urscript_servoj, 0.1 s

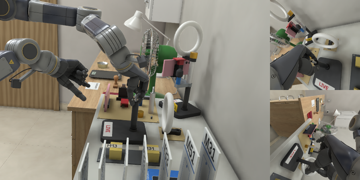R joints 34 47 -82 114 41 -54 -52, 450 61 149, 74 19 -64, -25 97 0, 72, tips 15 -12 123, 15 106 124, 6 44 74, -10 40 66, -21 39 60. L joints 7 85 -92 60 52 -99 108, 614 101 124, -1 1 -100, -56 -83 0, 8, tips 14 -31 124, 15 -62 125, 7 -45 69, -10 -42 62, -21 -41 56. Torso joints 580. Camera 734 -658 453, -15 92 -35, 98 20 9
servoj([0.5913, 0.8232, -1.4302, 1.9942, 0.7074, -0.9385, -0.8990]) # right
rq_move(64) # right
set_thumb([0.015, -0.012, 0.123]) # right
set_index([0.015, 0.106, 0.124]) # right
set_middle([0.006, 0.044, 0.074]) # right
set_ring([-0.010, 0.040, 0.066]) # right
set_little([-0.021, 0.039, 0.060]) # right
servoj([0.1195, 1.4873, -1.6040, 1.0464, 0.9040, -1.7249, 1.8806]) # left
rq_move(235) # left
set_thumb([0.014, -0.031, 0.124]) # left
set_index([0.015, -0.062, 0.125]) # left
set_middle([0.007, -0.045, 0.069]) # left
set_ring([-0.010, -0.042, 0.062]) # left
set_little([-0.021, -0.041, 0.056]) # left
set_torso([0.580])

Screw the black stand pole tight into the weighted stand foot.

rq_move(65) # right
set_index([0.016, 0.106, 0.124]) # right
set_middle([0.006, 0.044, 0.075]) # right
servoj([0.1209, 1.4870, -1.6043, 1.0486, 0.9046, -1.7261, 1.8809]) # left
rq_move(255) # left
set_thumb([0.013, -0.048, 0.119]) # left
set_index([0.019, -0.045, 0.119]) # left
set_ring([-0.010, -0.042, 0.061]) # left
